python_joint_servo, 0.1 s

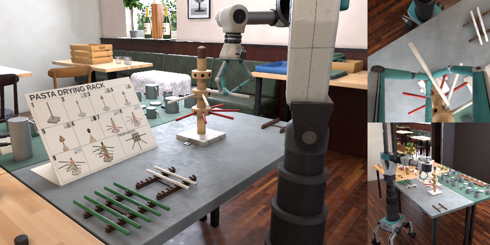R joints 104 105 -106 140 -94 87 -149, 243 -341 197, 3 5 -100, 100 8 3, 5, tips 0 -6 167, 13 7 167, -5 2 167. Torso joints 368. Base. Camera 81 817 470, 26 -92 -29, -96 -27 -1
arm.servo_j([1.808, 1.826, -1.847, 2.435, -1.641, 1.515, -2.601])
arm.gripper.move(0.005)
arm.move_thumb(0.000, -0.006, 0.167)
arm.move_index(0.013, 0.007, 0.167)
arm.move_middle(-0.005, 0.002, 0.167)
torso.move(0.368)
base.move(0.000, 0.000, 0.000)

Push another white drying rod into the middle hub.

arm.servo_j([1.785, 1.972, -1.857, 2.368, -1.670, 1.492, -2.820])
arm.gripper.move(0.000)
arm.move_thumb(0.000, -0.002, 0.165)
arm.move_index(0.006, 0.003, 0.164)
arm.move_middle(0.000, -0.001, 0.164)
